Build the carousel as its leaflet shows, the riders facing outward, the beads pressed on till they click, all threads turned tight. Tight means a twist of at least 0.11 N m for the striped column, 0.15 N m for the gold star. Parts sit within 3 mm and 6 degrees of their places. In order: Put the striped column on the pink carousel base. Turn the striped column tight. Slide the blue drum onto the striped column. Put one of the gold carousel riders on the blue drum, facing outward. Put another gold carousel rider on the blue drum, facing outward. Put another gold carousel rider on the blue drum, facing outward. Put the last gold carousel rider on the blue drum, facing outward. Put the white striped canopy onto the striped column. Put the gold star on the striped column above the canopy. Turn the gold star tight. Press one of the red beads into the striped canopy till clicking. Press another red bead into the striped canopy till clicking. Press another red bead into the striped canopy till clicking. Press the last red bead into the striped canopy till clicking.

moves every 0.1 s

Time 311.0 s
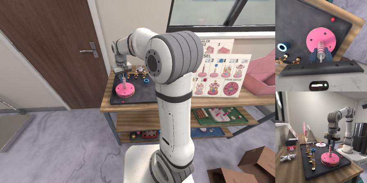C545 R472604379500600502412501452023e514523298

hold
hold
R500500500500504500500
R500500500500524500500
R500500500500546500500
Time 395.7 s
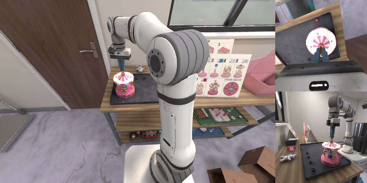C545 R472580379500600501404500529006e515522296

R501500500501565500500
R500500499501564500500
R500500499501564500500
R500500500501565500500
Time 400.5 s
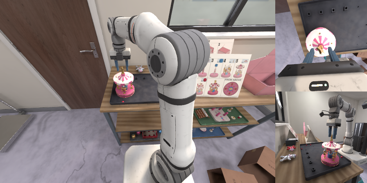C545 R472580379500600502599500511048e515522296

R500500500500473500500
hold
R500500499500499500500
hold
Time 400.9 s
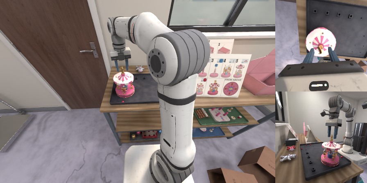C545 R472580379500600502597499525048e515522296

hold
R501499500500501500460
R501499500500500500460
R500500500500500500460
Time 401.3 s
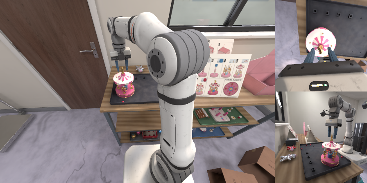C545 R472580379500600502597499525039e515522296

R500500500500500500460
R500500500500500500465
hold
hold
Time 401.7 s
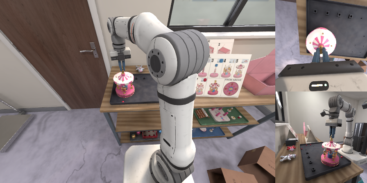C545 R472580379500600502597499525007e515522296

hold
R500500500500504500500
R500500500500525500500
R501500500500548500500
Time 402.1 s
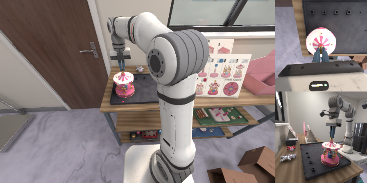C545 R472580379500600501600500504006e515522296

R501500500501562500500
R500500500501565500500
R500500500501565500500
R500500500501564500500
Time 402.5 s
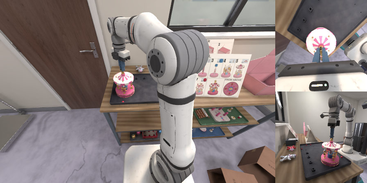C545 R472580379500600502565501424006e515522296

R501500500501564501500
R501500500501565501500
R500500500501565500500
R500500500500565500500
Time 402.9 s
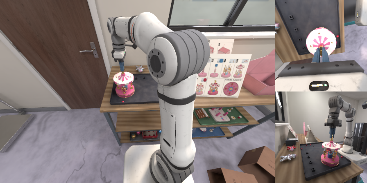C545 R472580379500600502482502402006e515522296

R501500500501565501500
R501500500501565501500
R500500500501564500500
R500500500501564500500
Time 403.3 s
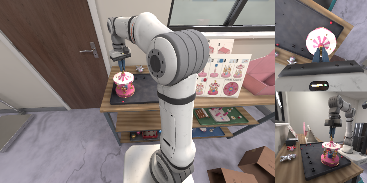C545 R472580379500600501412501453006e515522296

R501500500501565500500
R501500500501565501500
R501500500501565500500
R500500500501564500500
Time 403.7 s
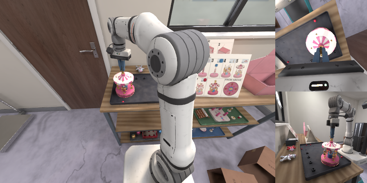C545 R472580379500600501408499540006e515522296

R501500500501564500500
R501500500501565500500
R501500500501565500500
R501500500501565500500
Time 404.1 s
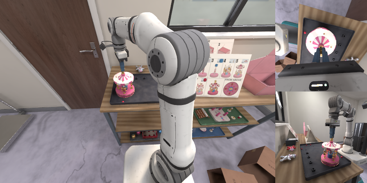C545 R472580379500600502474498597006e515522296

R501500500501565500500
R501500500500565500500
R500500500500564500500
R500500500500560500500
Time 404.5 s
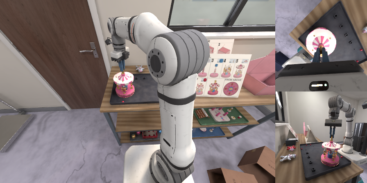C545 R472580379500600502559499581006e515522296

R500500500501540500500
hold
R501500500500503500500
hold
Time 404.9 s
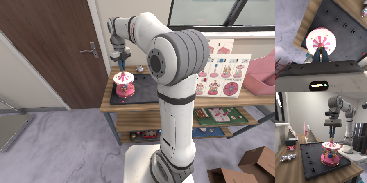C545 R472580379500600501577499564006e515522296

hold
R500500500500500500540
R500500500500500500540
R500500500500500500540
R500500499501500500534
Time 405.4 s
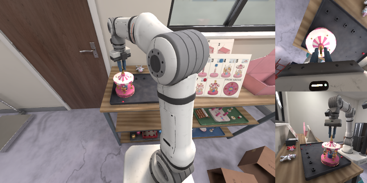C545 R472580379500600501577499563023e515522296

hold
hold
hold
hold
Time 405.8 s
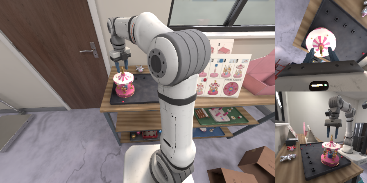C545 R472580379500600502577499563048e515522295

R500500500500488499500
R500500500499468499500
R500500500499452499500
R501499500500445500500
